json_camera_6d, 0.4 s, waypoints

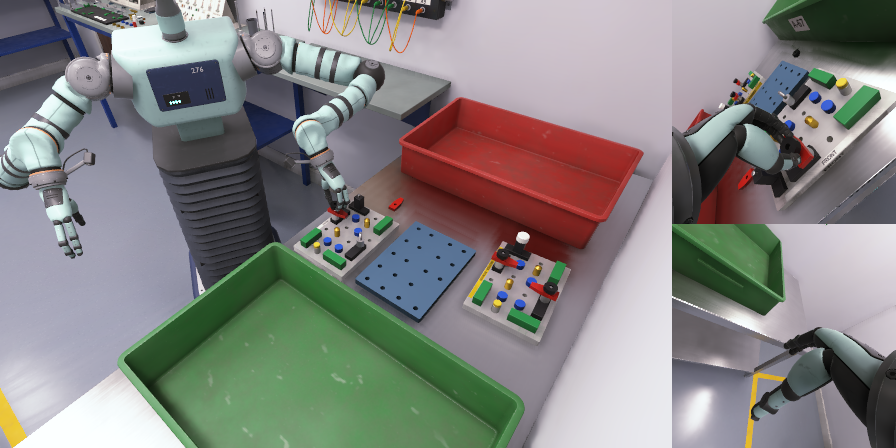R -552 27 873, 3 74 67, 33 63 -71, 81, tips 13 -10 103, 18 89 104, 3 90 105. L -3 -54 1107, 3 74 67, -72 -45 53, 20, tips 12 -23 104, 20 -55 105, 6 -56 105. Base. Camera 783, -3 -74 -67
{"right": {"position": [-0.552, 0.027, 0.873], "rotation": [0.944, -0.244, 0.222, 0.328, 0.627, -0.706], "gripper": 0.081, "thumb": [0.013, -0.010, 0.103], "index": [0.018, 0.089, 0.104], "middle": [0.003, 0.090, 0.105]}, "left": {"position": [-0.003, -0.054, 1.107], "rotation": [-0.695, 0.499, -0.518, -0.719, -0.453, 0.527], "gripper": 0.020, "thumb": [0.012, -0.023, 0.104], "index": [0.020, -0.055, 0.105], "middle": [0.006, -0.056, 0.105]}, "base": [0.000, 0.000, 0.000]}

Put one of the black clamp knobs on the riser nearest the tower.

{"right": {"position": [-0.551, 0.027, 0.873], "rotation": [0.943, -0.241, 0.228, 0.331, 0.628, -0.704], "gripper": 0.081, "thumb": [0.013, -0.010, 0.103], "index": [0.018, 0.089, 0.104], "middle": [0.003, 0.090, 0.105]}, "left": {"position": [-0.002, -0.053, 1.110], "rotation": [-0.997, -0.028, 0.072, 0.072, -0.676, 0.734], "gripper": 0.006, "thumb": [0.013, -0.038, 0.100], "index": [0.019, -0.049, 0.103], "middle": [0.005, -0.048, 0.102]}, "base": [0.000, -0.001, 0.000]}
